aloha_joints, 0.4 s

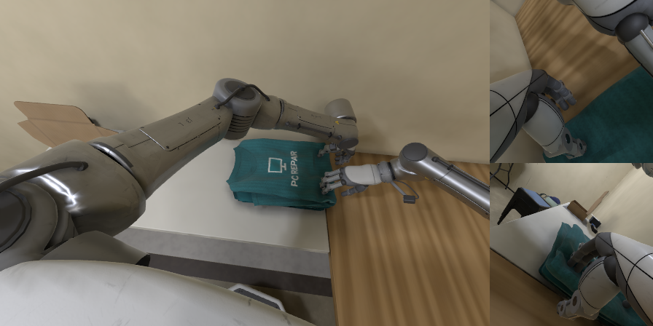R joints 46 50 -59 91 118 -57 -79, 565 -142 59, -2 29 -96, -24 93 29, 61, tips 12 13 134, 25 92 136, 7 90 136, -12 89 131. L joints 77 9 -90 59 78 -47 -9, 709 -107 59, 10 32 -94, -26 92 28, 61, tips 12 -11 134, 25 -88 135, 7 -88 135, -11 -88 131. Torso joints 804. Base. Head 20 53. Camera 127 23 694, 56 21 -80, 35 -94 0
[1.345, 0.157, -1.579, 1.023, 1.358, -0.816, -0.163, 0.59, 0.012, -0.011, 0.134, 0.025, -0.088, 0.135, 0.007, -0.088, 0.135, -0.011, -0.088, 0.131, 0.807, 0.874, -1.030, 1.595, 2.064, -0.987, -1.379, 0.59, 0.012, 0.013, 0.134, 0.025, 0.092, 0.136, 0.007, 0.090, 0.136, -0.012, 0.089, 0.131, 0.804, 0.000, 0.000, 0.000, 0.353, 0.920]

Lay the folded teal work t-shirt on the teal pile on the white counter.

[1.377, 0.066, -1.603, 0.892, 1.405, -0.941, -0.204, 0.68, 0.012, -0.008, 0.134, 0.025, -0.094, 0.135, 0.007, -0.093, 0.135, -0.011, -0.095, 0.131, 0.759, 0.839, -0.960, 1.501, 2.198, -1.050, -1.519, 0.69, 0.012, 0.007, 0.134, 0.025, 0.095, 0.136, 0.007, 0.095, 0.136, -0.012, 0.095, 0.131, 0.804, 0.000, 0.000, 0.000, 0.356, 0.920]
